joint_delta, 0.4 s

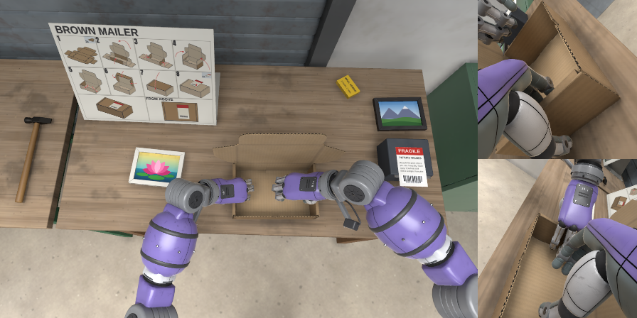R joints 110 24 -77 71 100 -67 -37, 590 -5 970, 1 -3 -100, 18 98 -2, 46, tips 15 16 124, 21 77 125, 4 77 125, -13 78 122. L joints 80 29 -37 69 79 -76 -74, 625 150 881, 28 -2 -96, -4 100 -3, 29, tips 14 -26 123, 26 -69 125, 4 -70 125, -12 -70 121. Torso joints 412. Base. Camera 444 139 1784, 30 0 -95, -1 -100 0

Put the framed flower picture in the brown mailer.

R499509501510498502507501t500500500i500501500m500500500 L500502501506500498504505t500503501i496498500m500498501r500499500 B500500500
